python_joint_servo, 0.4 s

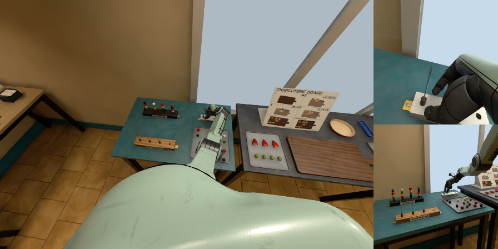R joints 44 38 41 31 -46 -15, 680 -406 66, 22 30 -93, 81 -59 0, 14, tips 20 33 149, 21 80 151, 8 53 89, -13 48 80. Torso joints 779. Base. Camera 97 -25 927, 53 -19 -83, -34 -94 0
arm.servo_j([0.760, 0.656, 0.717, 0.546, -0.804, -0.263])
arm.gripper.move(0.014)
arm.move_thumb(0.020, 0.033, 0.149)
arm.move_index(0.021, 0.080, 0.151)
arm.move_middle(0.008, 0.053, 0.089)
arm.move_ring(-0.013, 0.048, 0.080)
torso.move(0.779)
base.move(0.000, 0.000, 0.000)

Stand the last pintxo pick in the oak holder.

arm.servo_j([0.732, 0.662, 0.674, 0.542, -0.755, -0.258])
arm.gripper.move(0.009)
arm.move_thumb(0.020, 0.035, 0.149)
arm.move_index(0.021, 0.076, 0.151)
arm.move_middle(0.008, 0.053, 0.090)
arm.move_ring(-0.013, 0.049, 0.080)
